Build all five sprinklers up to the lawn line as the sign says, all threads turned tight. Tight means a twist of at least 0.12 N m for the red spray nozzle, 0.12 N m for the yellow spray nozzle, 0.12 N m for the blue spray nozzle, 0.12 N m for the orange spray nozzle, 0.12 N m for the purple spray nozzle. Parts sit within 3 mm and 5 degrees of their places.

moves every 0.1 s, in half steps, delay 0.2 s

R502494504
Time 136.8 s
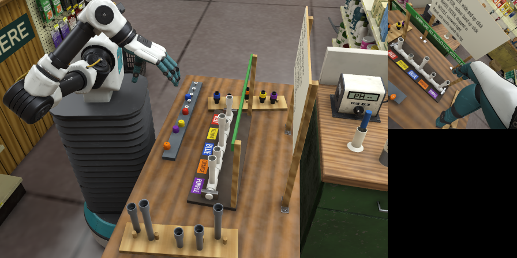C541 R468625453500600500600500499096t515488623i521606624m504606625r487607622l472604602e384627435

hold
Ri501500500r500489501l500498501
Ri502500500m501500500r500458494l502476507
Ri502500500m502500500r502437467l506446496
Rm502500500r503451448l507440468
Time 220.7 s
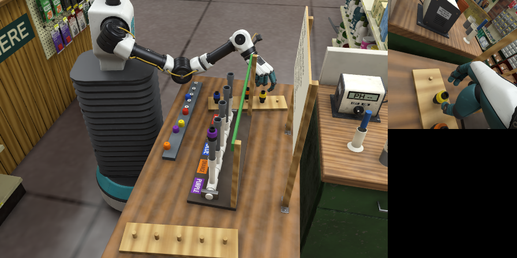C541 R568701551508599493572490431045t515517624i524577625m506577625r490540566l478539560e478696582

R498530500t500503500i500495500m500495500
R498518502t500503500i500495500m500495500
R498508502i500495500m500495500
R498500502t499503500i500495500m500495500
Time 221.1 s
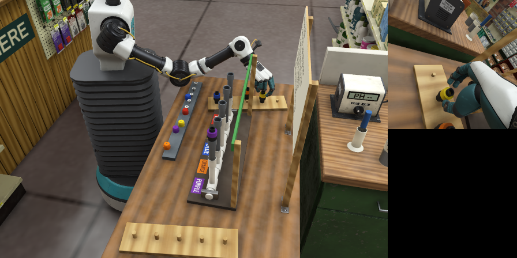C541 R568709551508599493572490431032t516522624i524569625m506570625r490540566l478539560e476700582

Rt499503500i500495500m500495500
Rt500503500i500495500m500495500
Rt500499500i500494500m500497500
R498498502t501505499i500497499m500498499
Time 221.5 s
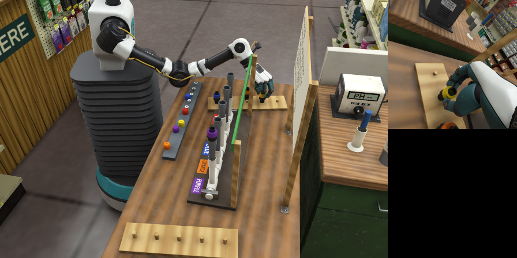C541 R568709551508599493572490431024t515525624i524563626m506564626r490540566l478539560e476700581

Rt501513497i499496498m500495497r500500497l501500497
Rt502519495i499494497m500493496
Rt501517496r500500497
Ri498491497m499492497r500500497l501500497
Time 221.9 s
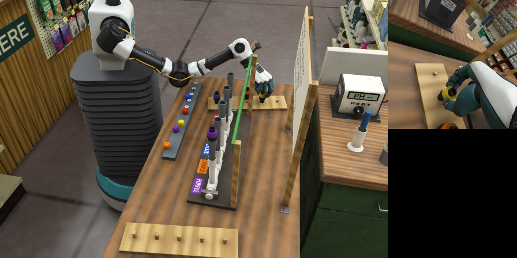C541 R568710551508599493572490431021t515526624i524562625m507563625r490540563l479539557e476700581

R498486502
R498470502r500500497l500500498
R498444504498496498500r500501497l500500498
R498418510498492498500
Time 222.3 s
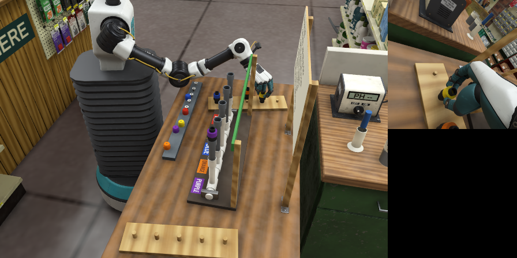C541 R568709551507599493572490431020t515526624i523562625m506562625r490540561l479539555e476699582

R498400516496488496500r500501498l500501498
R498388518496486496500
R496386518496484496500
R496384516496484494500t502517496i499492498m500493498r499501499l500501499
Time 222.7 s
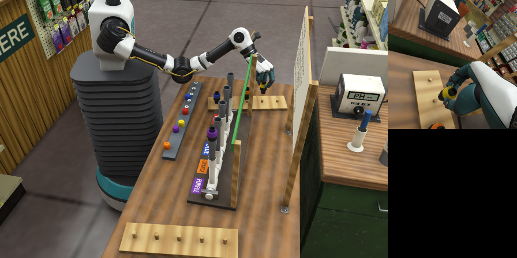C541 R568690553510599492577487437020t515526624i523562625m506562625r490541557l479540552e481692583

R492386512496482494500
R486386504494480492500
R476386492494478488500t501516496i499491497m500492497r500501499l500501499
R464392478492476486500
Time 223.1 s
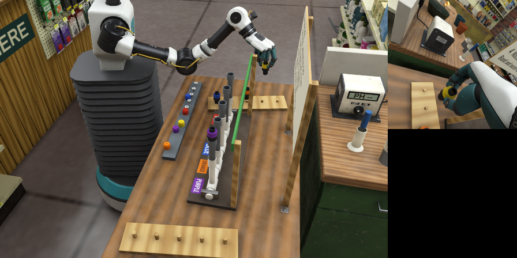C541 R567670555515598490582483446020t515527624i524562626m506563625r490542557l478541551e486681583

R454400467492476484500
R447408457492474482500
R443418449492474482500
R437426439494476482500
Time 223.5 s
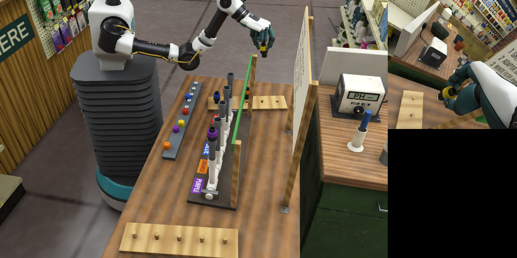C541 R560647548528595489588470464020t514527624i524562625m506563625r490543556l478542551e488676575

R433438435496476484500
R433450431498478488500
R437468431498480494500
R443482431500484500500
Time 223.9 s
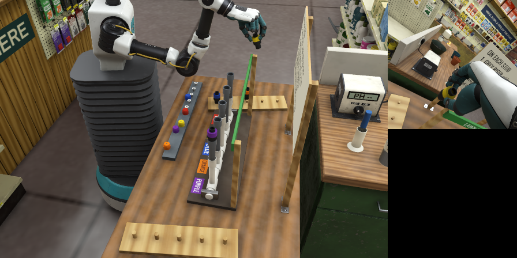C541 R549635537540591490589459479020t514527624i524562625m506563625r490543556l478542551e485675554

R445500429502486508500
R445514425504488516500
R445530421504490524500
R447542421504492528500
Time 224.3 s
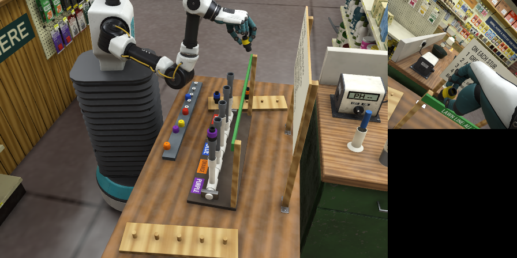C541 R537635519537593495592463489020t514527624i524562625m506563625r490543556l478542551e473674529

R451552425502494528500
R457554431502494528500t503516495
R465546444502496522500
R476538464502498516500
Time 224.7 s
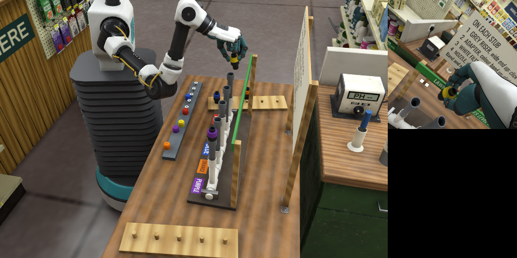C541 R527644505521598498598479493020t514527624i524562625m506563625r490543556l478542551e457672512

R486524482
R494510494
hold
hold
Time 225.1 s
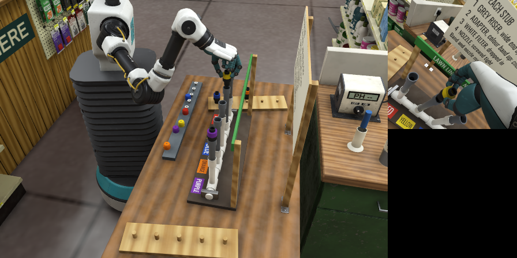C541 R523652498511599500599489494020t515527624i524562625m506562625r490543556l478542551e449671507

hold
R498496504498500502500
R500500502
R502504502498500502500
R500506502
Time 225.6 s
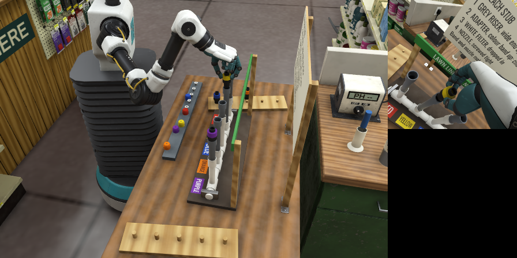C541 R523652498510599499599490494020t515527624i524562625m506562625r490543556l478542551e450672507

R498508504
R498508504
R498508502
R498508502
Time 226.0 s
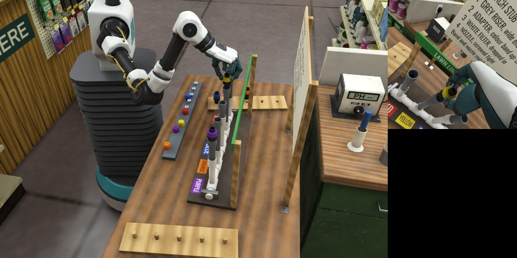C541 R523654498510600498599490494020t515527624i524562625m506562625r490543556l478542551e449673507

R498508502
R498508504
R498508502
R498508502
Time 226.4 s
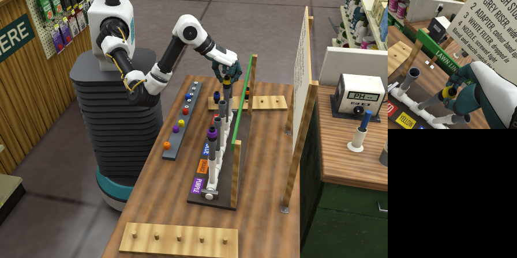C541 R523656498509600498599490494020t515526624i524562625m506562625r490543556l478542551e446673505

R498510502
R500494502
hold
hold
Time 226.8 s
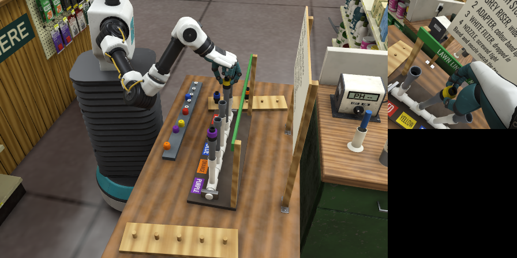C541 R523657498510599498599490494020t515527624i524562625m506562625r490543556l478542551e445673505

hold
hold
hold
R498498502t502525492i497487495m500489495l501500501
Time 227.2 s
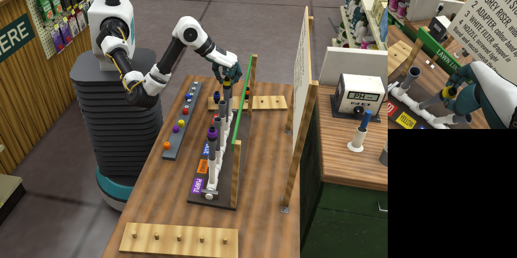C541 R523657498509600498599490494020t516527624i524562625m506562625r490543556l478542551e446673505

R498502502t503531488i497483494m500485493
R498508502t503532488
R498516502i497483494m499485493
R500524502
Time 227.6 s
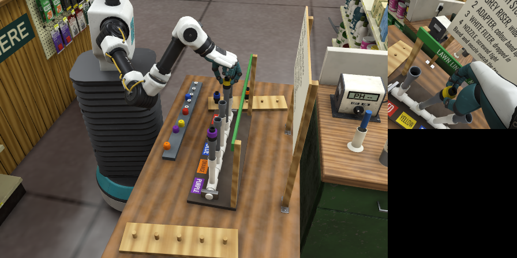C541 R523657498510600498599490494019t515527624i524562625m507562625r490543556l478542551e444673504

R500530502
R502530500
hold
hold
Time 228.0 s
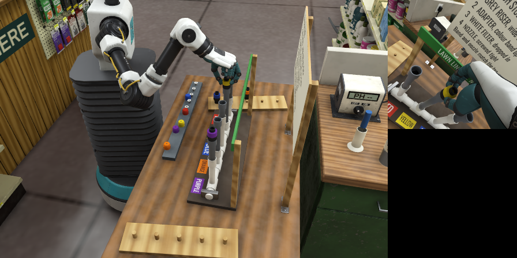C541 R523658498512599498599488494019t514529623i524562625m507563625r490543556l478542551e441673503

R504510500
R504496500
R504496502
hold
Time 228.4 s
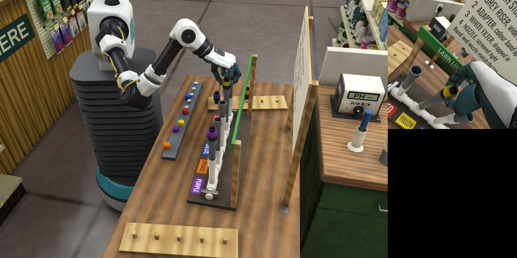C541 R523658498511599498599489494019t515529623i524562625m507563625r490543556l478542551e443673504

hold
hold
R498494502t502517495i498491497m499492497
R498490504t500499500i500499500m500499500
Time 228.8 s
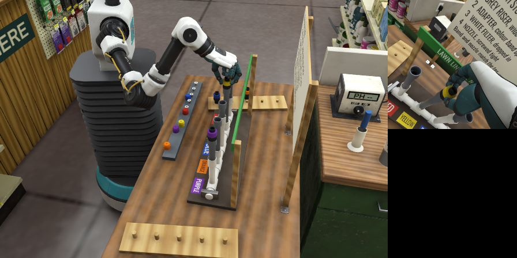C541 R523658498510600498599490494019t515528623i524562625m507563625r490543556l478542551e445673505

Rt500498500i500502500m500502500
R498488504t500497500i500504500m500504500
R496474504t500492500i500512500m500511500r500499502l500499501
R498456504t500489500i499514500m500513500r500498504l500500503
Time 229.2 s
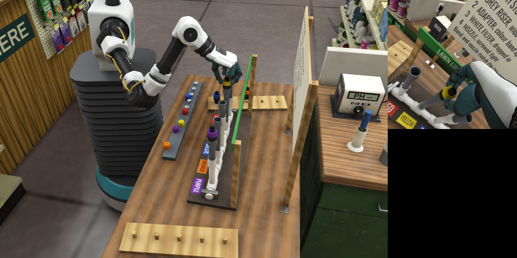C541 R523657498509600498599491494025t515525624i524564626m507565625r490543556l478542551e446673505

R510438506498502492500t500493501i499509500m500509500r500499503l500499504
R524426508498506482500t500498501m500503500r500499506
R536428512498510474500l501497504
R546440515496512470500r500499505l501498503
